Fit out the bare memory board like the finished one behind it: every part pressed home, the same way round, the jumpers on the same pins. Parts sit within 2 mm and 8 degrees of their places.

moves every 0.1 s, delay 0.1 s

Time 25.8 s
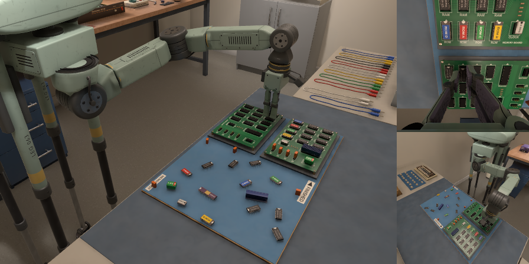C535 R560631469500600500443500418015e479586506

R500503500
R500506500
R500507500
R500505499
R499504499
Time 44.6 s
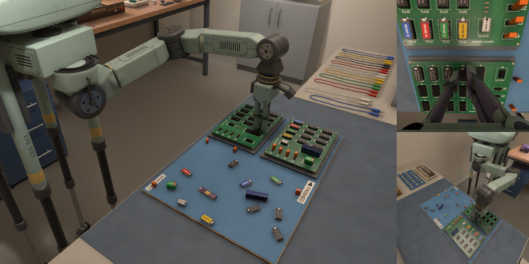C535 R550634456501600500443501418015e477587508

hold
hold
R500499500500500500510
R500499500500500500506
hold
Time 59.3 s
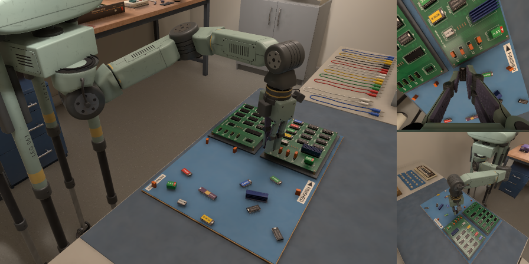C535 R548626422501600500538500408015e488578489

R502501566501536501500
R502502567501536500500
R502504565501534500500
R502505562500533500500
R502507554500529500500
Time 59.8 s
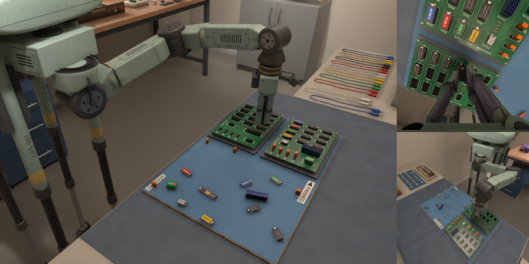C535 R549626457500600500475500403015e477584508

R502509540501522500500e486504514
R501511527501515500500e489498509
R500507514501508500500e492495505
Re496497502
R500500500500501500500
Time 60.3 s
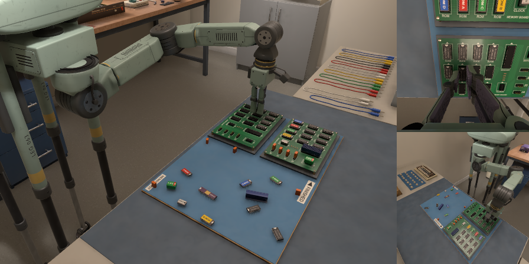C535 R550631476500600500443500418015e470585515

hold
hold
R500503500
R500506500
R500506500
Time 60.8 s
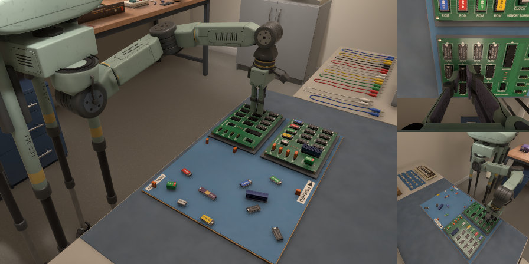C535 R550631476500600500442500418015e470585515

R500505500
R500504500
R500504500
hold
hold
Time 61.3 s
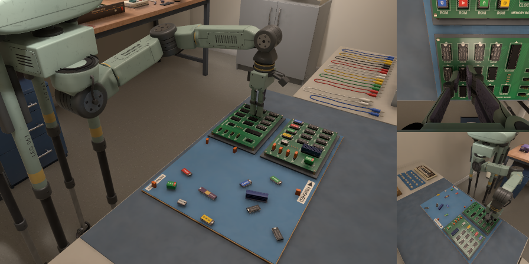C535 R550634476500600500442500418015e470587515

R500506500
R500510500
R500514500500500500500
R500517500
R501517500
hold
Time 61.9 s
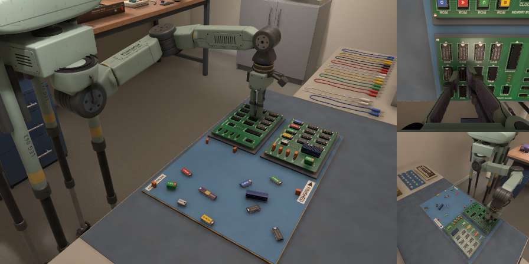C535 R550634476501600500443501418015e470587516

hold
R501508500
R501501500
R501499500
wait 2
R501499500500500500510
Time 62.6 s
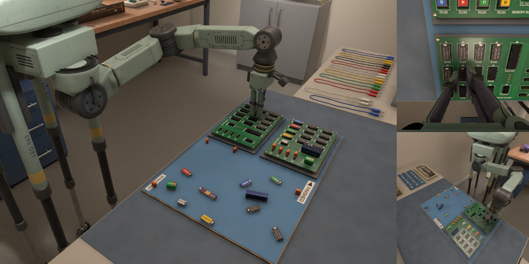C535 R550634476500600500442500418015e470587515

R501499500500500500506
R500499500
hold
R500495500
R500485500
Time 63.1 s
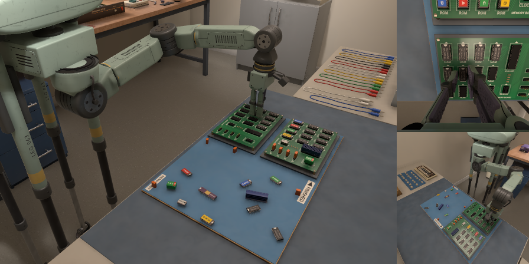C535 R550634476500600500442500418021e470586515

R499480492500496500506
R499482480500488500500
R498487463500479500500
R497492449500472500500
R496494439500466500500
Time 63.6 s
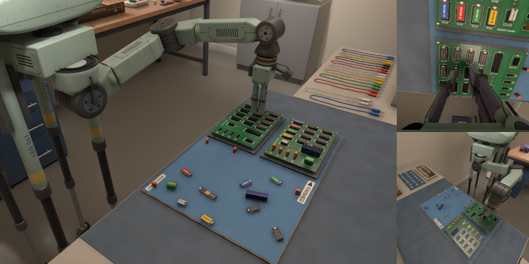C535 R549626468500600500456500410027e472581512

R496497435500463500500
R496498434500462500500
R496500434500462500500
R496501432500461500500
R497502433499462500500
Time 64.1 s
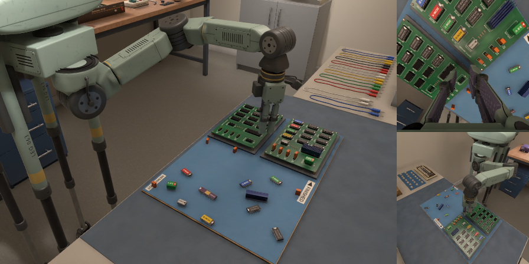C535 R547624434500600501520501402027e482574496

R497502435499462500500e523504460
R496503433499461499500e522507457
R496505433500461499500e518502453
R496506433500461500500
R496507433499462500500
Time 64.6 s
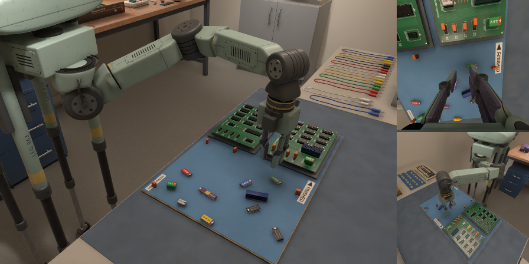C535 R545625399500600500578500438027e493574472

R496508433499462499500
R496509437500464499500
R496510441500466500500
R497513452500471500500
R499514467499480499500
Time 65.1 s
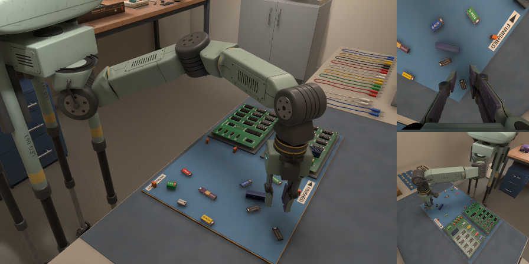C535 R542630365499600501600501499027e497574442

R500511480499488499500
hold
hold
hold
hold
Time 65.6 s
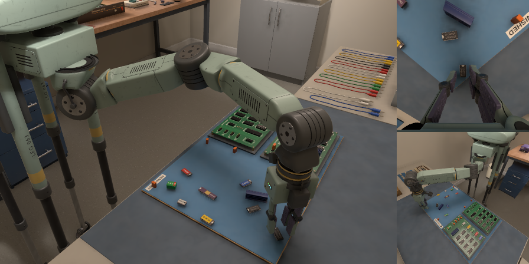C535 R542634355500600500598500519027e497577433

R500507500500499500500
R500514500
R500514500
R500509500
hold
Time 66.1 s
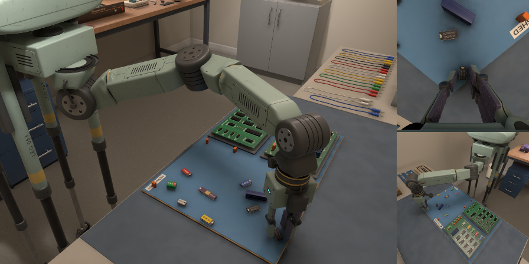C535 R542638355500600500598500520027e497578434

R500501500
hold
hold
R500500500500500500473
hold
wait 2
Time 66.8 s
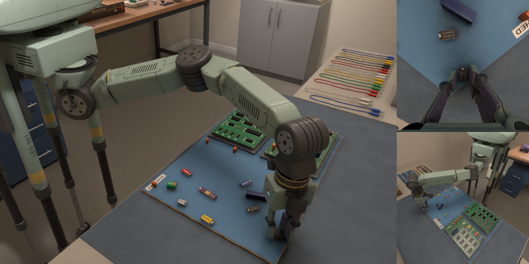C535 R542639355500600500598500520023e497579434

hold
hold
hold
hold
hold
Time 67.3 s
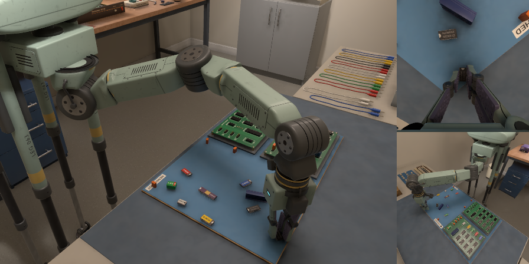C535 R542639355500600500598500520015e497579434

hold
R500489500
R500479502500501500500
R500477513500507500500
R500483527500516500500
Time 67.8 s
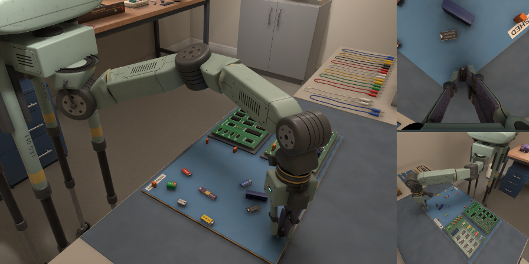C535 R542635356500600500598500520015e497577434

R501487542500525500500
R501489553500532500500
R502491560500536501500
R502493563500538501500
R501495563501538501500
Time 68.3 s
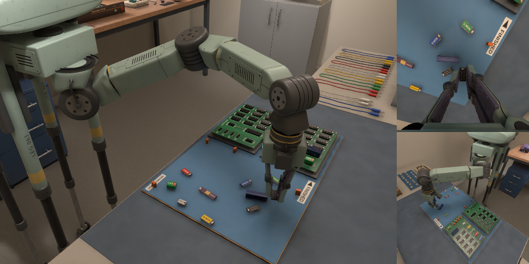C535 R543628378501600500596499474015e496572456

R501496564501539500500
R501497563501538501500e487509550
R502498564501538501500
R502499562500538501500
R502499562500538500500
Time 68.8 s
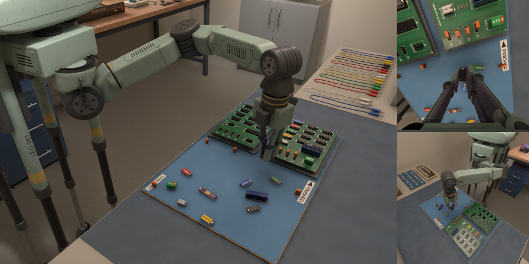C535 R543626411500600500557500418015e489575483

R501501563501538500500
R501502563501538500500
R501503562501538501500
R502504562500538501500
R502506557500535500500
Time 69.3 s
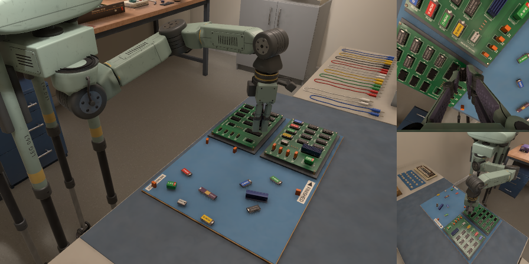C535 R544626445500600500492500400015e478581504

R501507551500531500500
R501509539501525500500
R501510527501517500500
R500508513501509500500
R500503504
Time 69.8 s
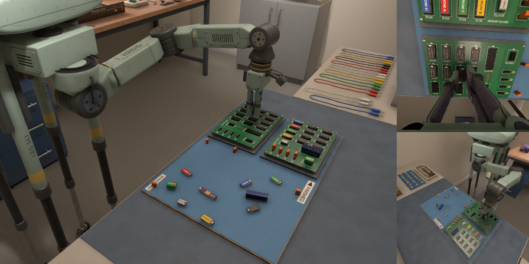C535 R545630468500600500445500416015e470587515

hold
hold
hold
R500503500
R500505500
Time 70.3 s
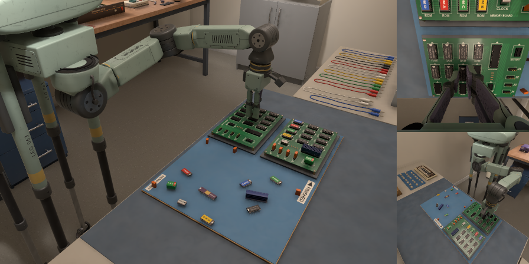C535 R545631469500600500443500418015e470587515

R500507500
R500506500
R500505500
R500503500
R500502500
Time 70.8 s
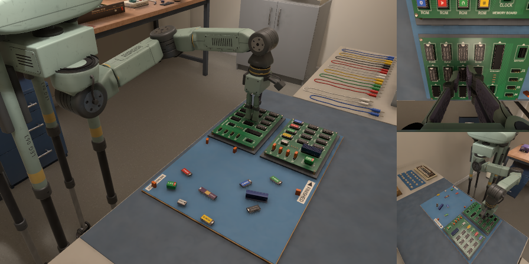C535 R545634469500600500443500418015e470589516

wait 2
R500506500
R500510500
R500514500
R500517500
hold
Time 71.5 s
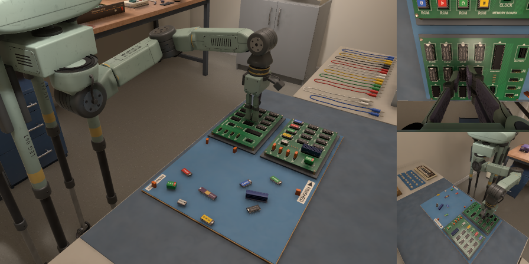C535 R545634469501600500443501418015e470589516

R501517500
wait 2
R500508500
R500501500
R500499500
hold
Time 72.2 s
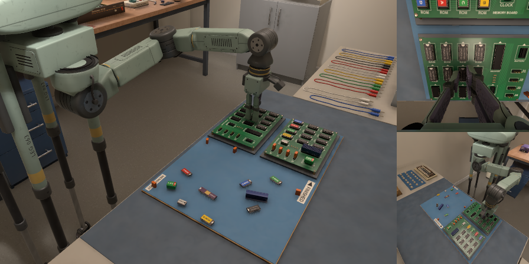C535 R545634469500600500443500418015e470589516

hold
R500499500500500500510
R500499500500500500506
hold
hold
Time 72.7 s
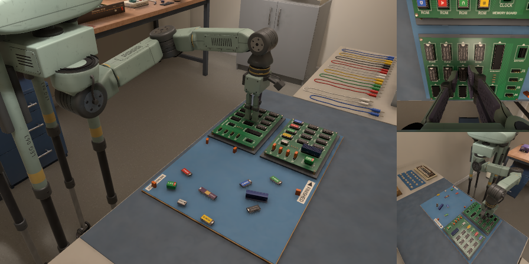C535 R545634469500600500443500418021e469589516

R500495500
R500485500
R499480493500497500500e501483494
R496483481500492500503
R493490466500485500500
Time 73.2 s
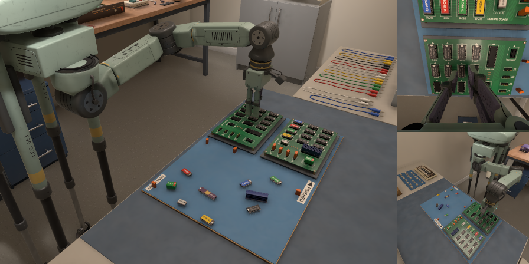C535 R545628467500600500446500416021e470585515

R491495452500478500500
R489498443500474500500
R487500438500472500500
R487502437500471500500
R487503437499471500500
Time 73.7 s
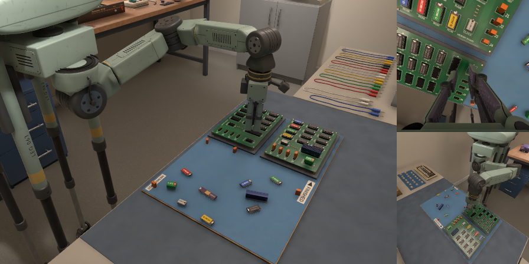C535 R539626440500600501485501401024e476578506

R487505438499471500500
R487507437499471500500
R488509438500472500500e523502463
R489510445500474500500e523512466
R491512456499479500500
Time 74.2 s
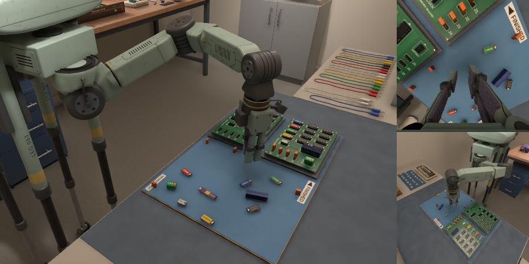C535 R532629407500600501536501407024e487574487

R494512469499485500500
R496510481499491500500
R498505492499496500500
hold
hold
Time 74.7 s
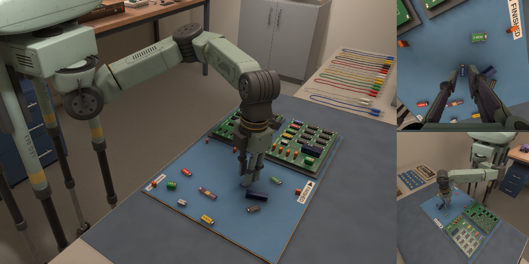C535 R529634395500600500554500416024e492577477

R500508501500500500500
R500515502
R500514502
R500508501
hold
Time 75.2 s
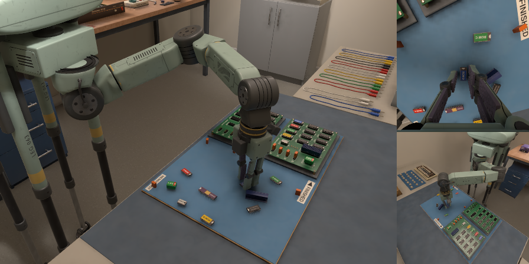C535 R529638396500600500554500416024e493578478

hold
hold
R500500500500500500476
hold
hold
hold
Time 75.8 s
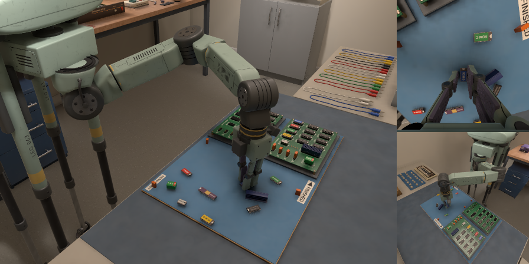C535 R529639396500600500554500416016e493579478

hold
hold
hold
hold
hold
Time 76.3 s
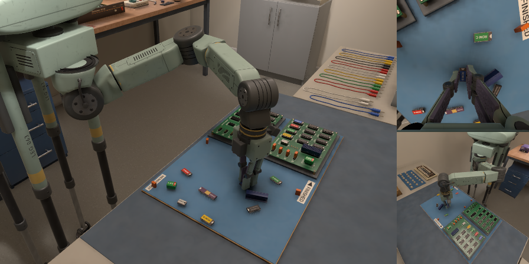C535 R529639396500600500554500416015e493579478

hold
R500487500
R500475503500501500500
R502475514500505500500
R504485528500510500500
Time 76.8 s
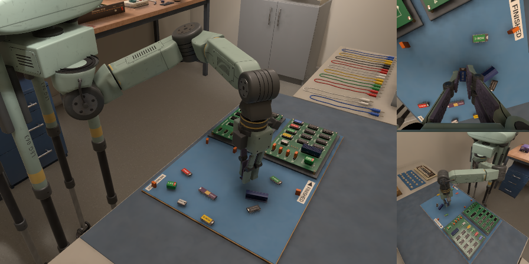C535 R529632397500600500552500415015e492576478

R507491545500516500500
R509492556500520500500
R510492565500523500500
R511493568501524500500e478512540
R511495568501525500500
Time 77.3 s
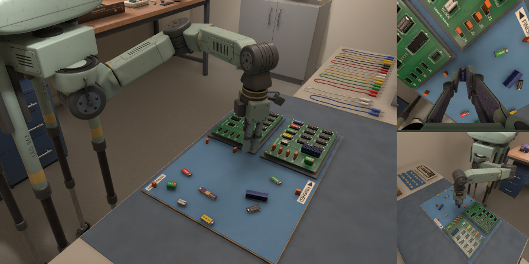C535 R534627424500600499522499402015e484577495

R510497567501525501500
R511499569501525500500
R511500568500525500500
R511501567500525500500e477507523
R511503567501524500500e477497518
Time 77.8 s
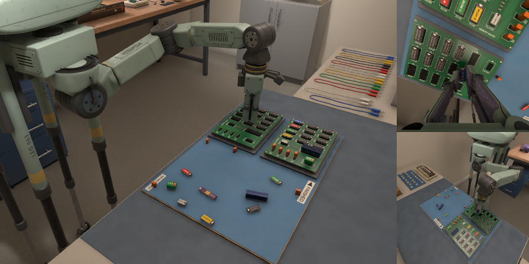C535 R540626460500600499477499403015e471584513

R509504561501522500500e480497514
R508506556501521500500
R507509542501516500500
R505510528501510499500
R502507514500505499500
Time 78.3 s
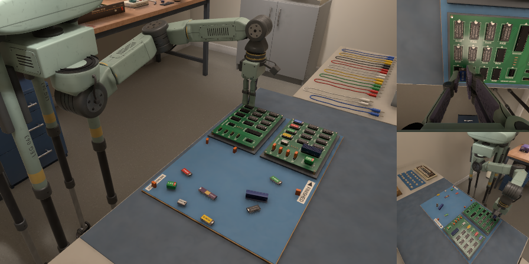C535 R544629488499600500445500416015e463586520

R501503504500502500500
hold
hold
R500500500
hold
R500502500
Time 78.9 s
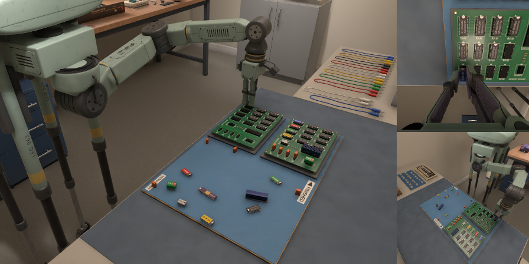C535 R545631490500600500443500418015e462587521

R500504500
R500506500
R500506500
R500505500
R500504500
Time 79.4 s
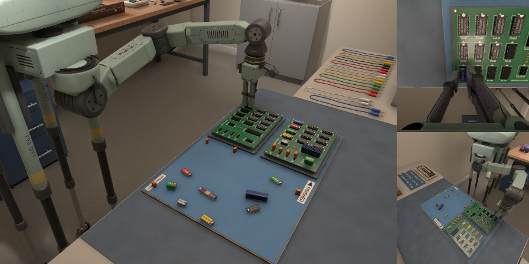C535 R545633490500600500443500418015e462588522

R500503500
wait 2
R500505500
R500508500
R500511500
R500514500
